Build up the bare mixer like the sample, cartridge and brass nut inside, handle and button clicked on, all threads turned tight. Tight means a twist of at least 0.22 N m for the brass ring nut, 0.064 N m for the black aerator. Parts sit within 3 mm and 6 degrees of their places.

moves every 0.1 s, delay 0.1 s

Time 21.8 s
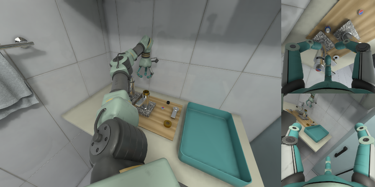C535 R595544177503507600600493497142t500418647i571541647m429541647e570606108 L513594428499600499577500436039t500528633i524486632m476486632e483549367 E572535

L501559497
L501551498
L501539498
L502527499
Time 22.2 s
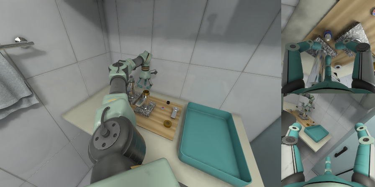C535 R595544177503507600600493497142t500418647i571541647m429541647e570606108 L513618428499600500577500436039t500528633i524486632m476486632e479557367 E572535

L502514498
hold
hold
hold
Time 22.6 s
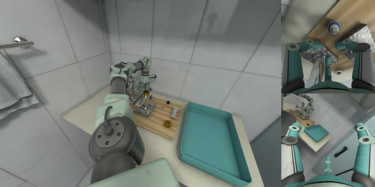C535 R595544177503507600600493497142t500418647i571541647m429541647e570606108 L513624428500600500577500436039t500528633i524486632m476486632e479558366 E572535

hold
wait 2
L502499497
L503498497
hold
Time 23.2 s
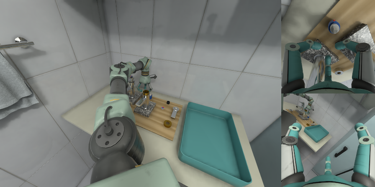C535 R595544177503507600600493497142t500418647i571541647m429541647e570606108 L513624428500600500577500436039t500528633i524486632m476486632e479558367 E572535

hold
hold
L508499498
L515499498
L524499498
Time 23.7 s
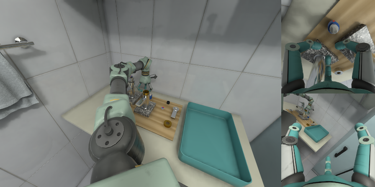C535 R595544177503507600600493497142t500418647i571541647m429541647e570606108 L515623428500600500577500436039t500528633i524486632m476486632e481557367 E572535

L527499498
L526499498
L521498498
L512499498
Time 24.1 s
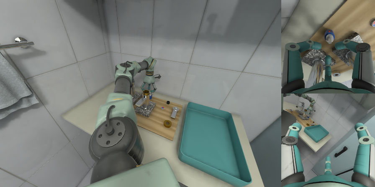C535 R595544177503507600600493497142t500418647i571541647m429541647e570606108 L523623428500600500577500436039t500528633i524486632m476486632e487557367 E572535

hold
hold
L501499498
hold
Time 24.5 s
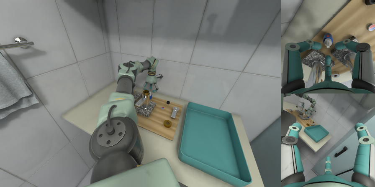C535 R595544177503507600600493497142t500418647i571541647m429541647e570606108 L525623428500600500577500436039t500528633i524486632m476486632e489557368 E572535

L502500498
L502506499
L502514499
L501520499
L501522499
L501519498
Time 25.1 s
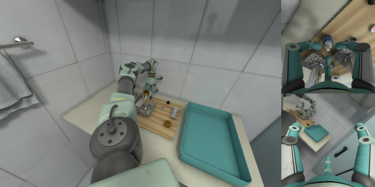C535 R595544177503507600600493497142t500418647i571541647m429541647e570606108 L526627428500600500577500436039t500528633i524486632m476486632e491558368 E572535

L501514498
L501507498
hold
hold
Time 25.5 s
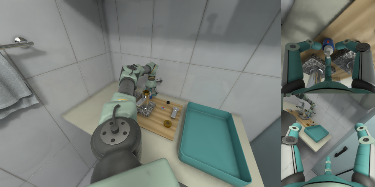C535 R595544177503507600600493497142t500418647i571541647m429541647e570606108 L526633428500600500577500436039t500528633i524486632m476486632e492560368 E572535

hold
Lt500494500i496502500m504502500
hold
Li496502500m504502500
Lt500497500i496502500m504503500
